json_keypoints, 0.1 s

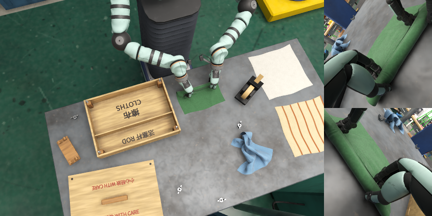R 538 -69 865, -2 -1 -100, 97 26 -2, 18, tips 14 20 106, 18 51 106, 4 49 106. L 533 71 866, -3 0 -100, -97 26 3, 17, tips 14 -21 105, 18 -52 106, 3 -48 106. Base. Camera 958 -358 2091, -29 10 -95, 31 95 1
{"right": {"points": [540.5, -68.3, 985.4, 519.5, -73.7, 865.9, 555.7, -64.0, 865.0], "thumb": [14.1, 20.3, 105.5], "index": [17.5, 51.5, 106.1], "middle": [4.0, 49.4, 106.1]}, "left": {"points": [536.5, 70.2, 986.0, 515.6, 75.2, 866.5, 551.1, 65.8, 865.5], "thumb": [14.2, -20.5, 105.1], "index": [17.7, -51.9, 106.0], "middle": [2.9, -47.8, 106.0]}, "base": [0.0, 0.0, 0.000]}

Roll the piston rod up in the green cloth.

{"right": {"points": [548.9, -68.7, 993.1, 528.2, -72.1, 874.5, 550.1, -66.2, 872.6], "thumb": [14.5, 42.8, 98.6], "index": [16.8, 37.9, 101.2], "middle": [4.2, 41.7, 102.8]}, "left": {"points": [544.7, 71.3, 993.6, 524.8, 74.0, 874.8, 545.7, 68.5, 873.1], "thumb": [14.7, -41.2, 99.2], "index": [17.0, -38.2, 101.2], "middle": [3.5, -40.9, 102.9]}, "base": [-0.1, 0.0, 0.000]}
